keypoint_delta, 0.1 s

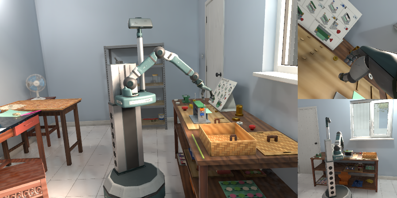R 484 397 1843, 0 100 7, 100 0 -1, 40, tips 15 20 124, 24 74 125, 6 74 125. Base. Camera 543, -1 20 98, 100 5 0

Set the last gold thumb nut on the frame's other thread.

R549527524498501486506500496t500500500i500500500m500499500 B500500500
